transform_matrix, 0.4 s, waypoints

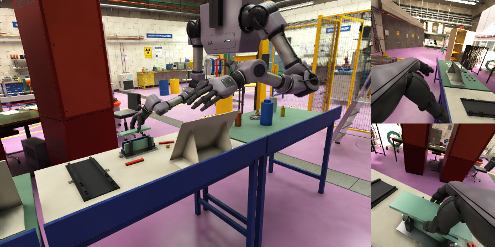R 417 -404 156, 37 5 -93, 8 -100 -2, 49, tips 15 15 125, 23 78 125, 5 79 125, -12 43 56, -28 40 51. L 459 262 427, 40 -63 -66, -92 -32 -24, 96, tips 15 12 123, 26 -105 124, 5 -106 125, -16 -106 122, -40 -102 103. Base. Camera 954 844 569, -58 -77 -28, -79 61 -4
right matrix: 0.926 0.084 0.369 0.417 0.072 -0.996 0.046 -0.404 0.371 -0.016 -0.928 0.156; gripper: 0.049; thumb: 0.015 0.015 0.125; index: 0.023 0.078 0.125; middle: 0.005 0.079 0.125; ring: -0.012 0.043 0.056; little: -0.028 0.040 0.051
left matrix: 0.061 -0.915 0.398 0.459 -0.704 -0.322 -0.633 0.262 0.708 -0.241 -0.664 0.427; gripper: 0.096; thumb: 0.015 0.012 0.123; index: 0.026 -0.105 0.124; middle: 0.005 -0.106 0.125; ring: -0.016 -0.106 0.122; little: -0.040 -0.102 0.103
base: 0.000 0.000 0.000

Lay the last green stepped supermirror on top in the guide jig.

right matrix: 0.930 0.000 0.367 0.403 -0.004 -1.000 0.009 -0.415 0.367 -0.010 -0.930 0.154; gripper: 0.034; thumb: 0.019 0.053 0.114; index: 0.021 0.058 0.121; middle: 0.005 0.059 0.120; little: -0.028 0.041 0.051
left matrix: 0.061 -0.915 0.398 0.459 -0.704 -0.323 -0.633 0.262 0.708 -0.242 -0.664 0.427
